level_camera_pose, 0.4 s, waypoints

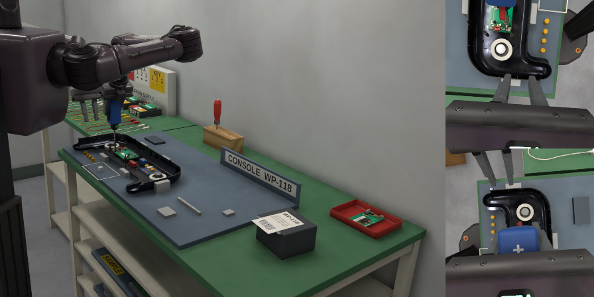R -392 479 1682, -26 91 33, 79 0 62, 42. L -491 534 1753, 21 94 -27, -80 0 -60, 30. Base. Camera 664, 1 34 94, 100 -4 0
R402620671474591533579500562042 L377633688521594473420500440030 B500500500

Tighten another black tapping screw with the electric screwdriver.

R402618671474591533578500562032
